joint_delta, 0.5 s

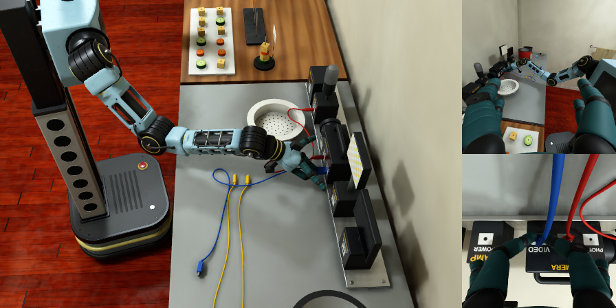R joints 27 26 29 75 27 -56 -113, 621 -589 929, 82 -23 -52, 26 97 -1, 4, tips 20 -11 131, 19 10 130, -19 92 115, -19 -92 115. L joints 57 28 -16 99 -61 88 -117, 430 66 1239, -18 -96 -22, -98 16 11, 112, tips 19 66 131, 19 -66 131, -19 -66 131, -19 66 131. Torso joints 674. Base. Camera 150 -1308 1981, 18 61 -77, 96 -29 0

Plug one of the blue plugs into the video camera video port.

R497498501502501509499506t497497499i500503503m500500500r500501500 L501499499497499500499500 B500500500
